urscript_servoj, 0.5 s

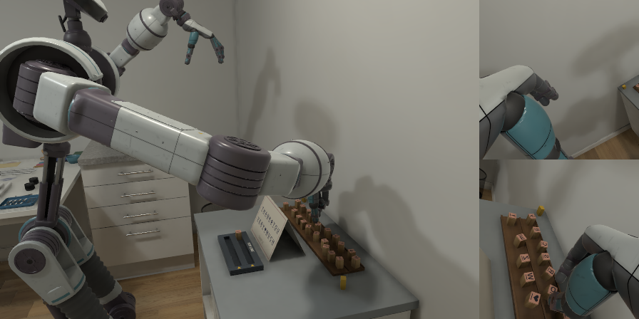R joints 85 41 -90 88 78 -38 -3, 761 -89 76, 0 3 -100, 64 77 2, 8, tips 21 38 153, 23 78 155, 9 54 92. L joints 18 89 37 123 90 -92 32, 481 462 583, 0 0 -100, -100 0 0, 119, tips 21 14 152, 30 -130 154, 6 -130 154. Torso joints 531. Base. Camera 278 -1092 619, 20 93 -30, 97 -22 -3
servoj([1.4762, 0.7102, -1.5685, 1.5309, 1.3526, -0.6657, -0.0489]) # right
rq_move(238) # right
set_thumb([0.021, 0.038, 0.153]) # right
set_index([0.023, 0.078, 0.155]) # right
set_middle([0.009, 0.054, 0.092]) # right
servoj([0.3069, 1.5487, 0.6381, 2.1488, 1.5782, -1.6096, 0.5657]) # left
rq_move(0) # left
set_thumb([0.021, 0.014, 0.152]) # left
set_index([0.030, -0.130, 0.154]) # left
set_middle([0.006, -0.130, 0.154]) # left
set_torso([0.531])
set_base([0.000, 0.000, 0.0000])

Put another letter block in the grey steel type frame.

servoj([1.4698, 0.7117, -1.5698, 1.5325, 1.3303, -0.6536, -0.0367]) # right
set_thumb([0.021, 0.037, 0.154]) # right
set_middle([0.009, 0.054, 0.093]) # right
